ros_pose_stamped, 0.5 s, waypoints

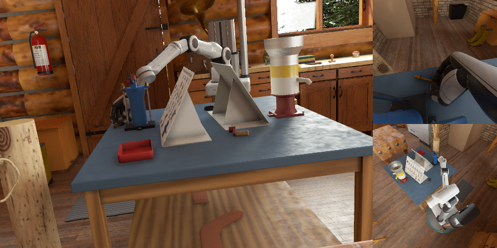R 831 -473 734, 54 3 -84, -21 -96 -17, 2, tips 24 48 154, 25 82 157, 9 61 94, -14 58 84, -30 58 76. Base. Camera 2369 185 1097, -95 -20 -23, -18 98 -11
pose: {position: {x: 0.8313, y: -0.4730, z: 0.7343}, orientation: {x: -0.951, y: 0.127, z: -0.275, w: 0.055}}
gripper: {position: 0.0025}
thumb: {thumb_x: 0.0245, thumb_y: 0.0482, thumb_z: 0.1544}
index: {index_x: 0.0255, index_y: 0.0824, index_z: 0.1568}
middle: {middle_x: 0.0088, middle_y: 0.0615, middle_z: 0.0940}
ring: {ring_x: -0.0135, ring_y: 0.0579, ring_z: 0.0839}
little: {little_x: -0.0301, little_y: 0.0577, little_z: 0.0758}
base: {forward: 0.0000, left: 0.0000, turn_left: 0.000}

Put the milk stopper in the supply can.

pose: {position: {x: 0.8232, y: -0.4846, z: 0.7843}, orientation: {x: -0.951, y: 0.127, z: -0.275, w: 0.055}}
gripper: {position: 0.0000}
thumb: {thumb_x: 0.0247, thumb_y: 0.0528, thumb_z: 0.1527}
index: {index_x: 0.0261, index_y: 0.0781, index_z: 0.1547}
middle: {middle_x: 0.0089, middle_y: 0.0635, middle_z: 0.0896}
ring: {ring_x: -0.0141, ring_y: 0.0605, ring_z: 0.0798}
little: {little_x: -0.0302, little_y: 0.0588, little_z: 0.0729}
base: {forward: 0.0002, left: -0.0002, turn_left: 0.000}
